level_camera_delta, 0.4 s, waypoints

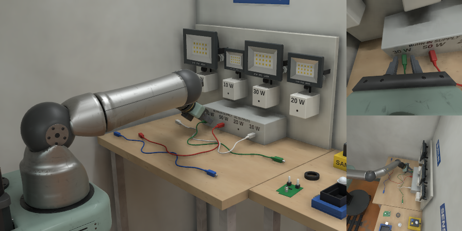R 104 533 1611, 55 63 55, 61 15 -78, 34. Base. Camera 573, -1 30 95, 100 4 0

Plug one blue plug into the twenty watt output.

R458465474500475498500
